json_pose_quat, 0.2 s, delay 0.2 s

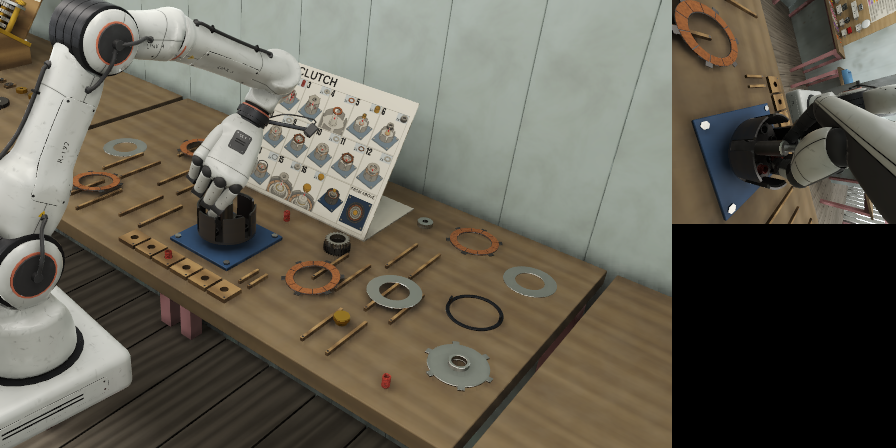R 476 57 65, -18 40 -90, -82 -57 -9, 0, tips 21 51 176, 23 81 177, 9 64 89, -14 61 79, -31 59 72. Base. Camera -289 -957 802, 64 57 -51, 70 -71 7
{"arm": {"position": [0.476, 0.057, 0.065], "rotation": [0.140, -0.869, 0.441, 0.177], "gripper": 0.000, "thumb": [0.021, 0.051, 0.176], "index": [0.023, 0.081, 0.177], "middle": [0.009, 0.064, 0.089], "ring": [-0.014, 0.061, 0.079], "little": [-0.031, 0.059, 0.072]}, "base": [0.000, 0.000, 0.000]}

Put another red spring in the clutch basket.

{"arm": {"position": [0.478, 0.057, 0.063], "thumb": [0.022, 0.059, 0.174], "index": [0.024, 0.073, 0.175], "middle": [0.009, 0.063, 0.089], "ring": [-0.015, 0.061, 0.080], "little": [-0.030, 0.058, 0.073]}}
